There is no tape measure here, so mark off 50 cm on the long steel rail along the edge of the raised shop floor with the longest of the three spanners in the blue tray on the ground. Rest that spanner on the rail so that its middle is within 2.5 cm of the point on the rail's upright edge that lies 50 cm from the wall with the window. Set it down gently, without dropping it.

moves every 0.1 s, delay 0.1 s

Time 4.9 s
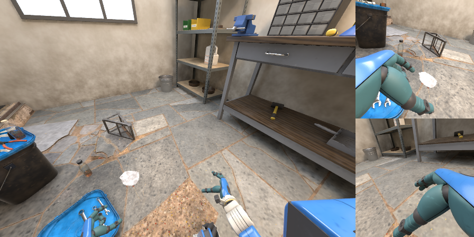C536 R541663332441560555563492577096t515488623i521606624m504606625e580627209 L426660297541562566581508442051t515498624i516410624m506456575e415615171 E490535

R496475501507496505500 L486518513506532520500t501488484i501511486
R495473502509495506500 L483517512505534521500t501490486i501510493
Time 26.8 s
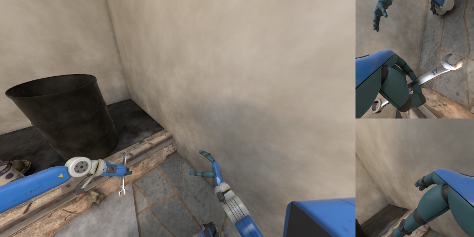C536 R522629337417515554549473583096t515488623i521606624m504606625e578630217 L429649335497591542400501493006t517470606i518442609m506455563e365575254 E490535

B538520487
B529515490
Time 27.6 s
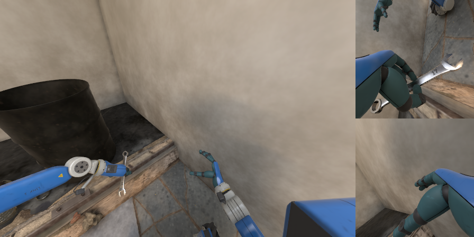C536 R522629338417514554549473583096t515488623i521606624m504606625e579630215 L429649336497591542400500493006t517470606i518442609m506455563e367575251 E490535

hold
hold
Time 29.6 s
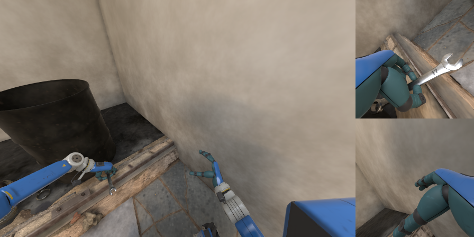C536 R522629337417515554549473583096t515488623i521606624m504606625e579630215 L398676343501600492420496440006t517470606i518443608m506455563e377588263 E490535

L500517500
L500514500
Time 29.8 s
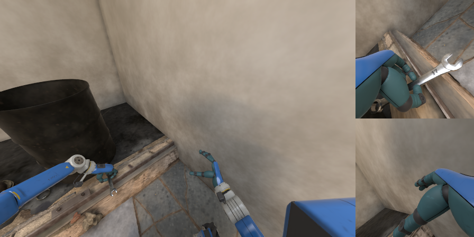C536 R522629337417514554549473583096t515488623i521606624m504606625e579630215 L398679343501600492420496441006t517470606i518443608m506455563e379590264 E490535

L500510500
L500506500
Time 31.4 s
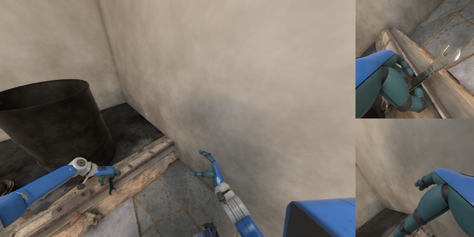C536 R522629337417514554549473583096t515488623i521606624m504606625e579630215 L398681343500600492420495440019t517477606i517429607m506456573e380592265 E490535

L500477498m500500501
L500470495502501501500
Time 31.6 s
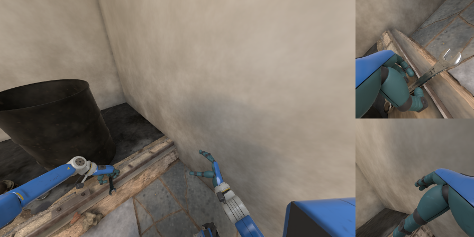C536 R522629337417514554549473583096t515488623i521606624m504606625e579630215 L398678343500600492420495440019t517476606i517430607m506456574e378589264 E490535

L500465490506502502500
L499462483510504504500
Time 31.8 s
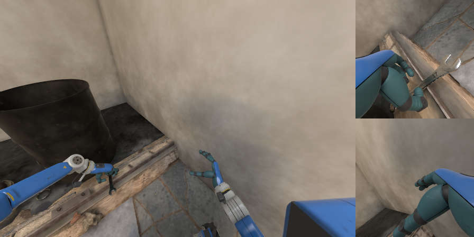C536 R522629337417514554549473583096t515488623i521606624m504606625e579630215 L398671342499600496419496441018t517476606i517430607m506456574e373585260 E490535

L499463476513506506500
L499465470514507507500
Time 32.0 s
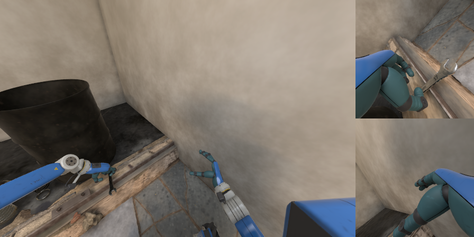C536 R522629337417514554549473583096t515488623i521606624m504606625e579630215 L397662336493600507416498445018t517476606i517430607m506456574e368578252 E490535

L500470467514507507500
L500477465512507506500
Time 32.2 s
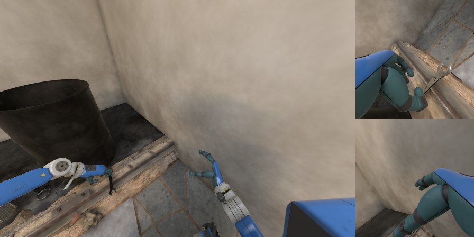C536 R522629337417514554549473583096t515488623i521606624m504606625e579630215 L397658332490598515415499448018t517476606i517430607m506456574e364571244 E490535

L500482466511506505500
L499486470509505504500
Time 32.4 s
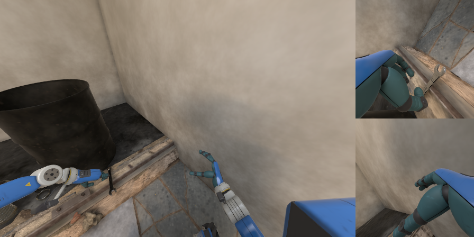C536 R522629338417514554549473583096t515488623i521606624m504606625e579630215 L397654325487596523412500452018t517476606i517430607m506456574e362566236 E490535

L499490474507504504500
L500494482505503503500
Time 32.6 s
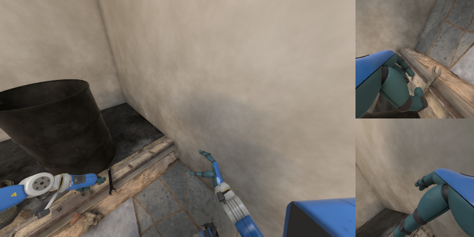C536 R522629338417514554549473583096t515488623i521606624m504606625e579630215 L396652320485595528411500454018t517476606i517430607m506456574e361562231 E490535

L500497491
hold
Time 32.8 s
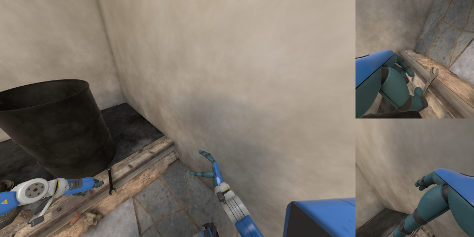C536 R522629338417514554549473583096t515488623i521606624m504606625e579630215 L396652318484594531411500455018t517476606i517430607m506456574e361560229 E490535

hold
hold
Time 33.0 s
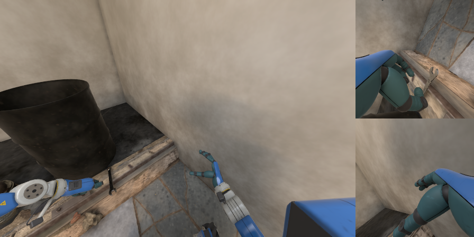C536 R522629338417514554549473583096t515488623i521606624m504606625e579630215 L396652318484594531411500455018t517476606i517430607m506456574e361560229 E490535

hold
hold
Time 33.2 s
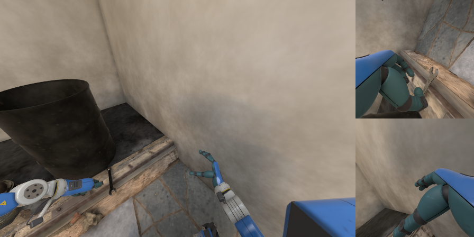C536 R522629338417514554549473583096t515488623i521606624m504606625e579630215 L396652318484594531411500455018t517476606i517430607m506456574e361560229 E490535

hold
hold
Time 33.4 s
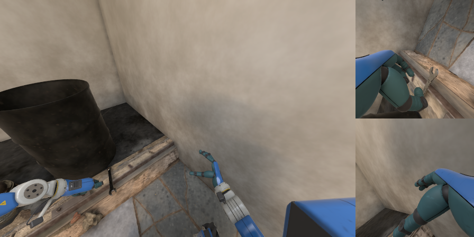C536 R522629338417514554549473583096t515488623i521606624m504606625e579630215 L396652318484594531411500455018t517476606i517430607m506456574e361560229 E490535

hold
hold
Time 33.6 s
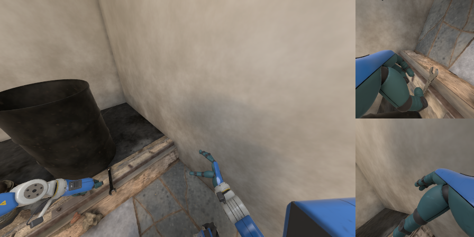C536 R522629338417514554549473583096t515488623i521606624m504606625e579630215 L396652318484594531411500455018t517476606i517430607m506456574e361560229 E490535

done
